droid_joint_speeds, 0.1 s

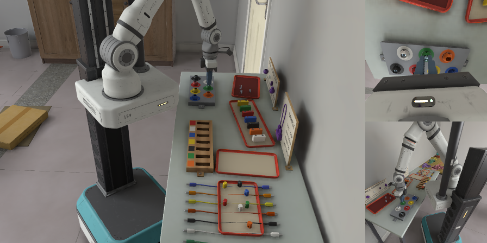R joints -92 37 121 -1 23 30, 49 444 58, 1 -1 -100, 88 -47 1, 9. Torso joints 522. Base. Camera 1222 -523 846, -68 47 -56, 57 82 0

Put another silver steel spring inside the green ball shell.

[0.00, 0.05, 0.00, 0.00, -0.05, 0.00, 0.81, 0.000, 0.000, 0.000, 0.00]
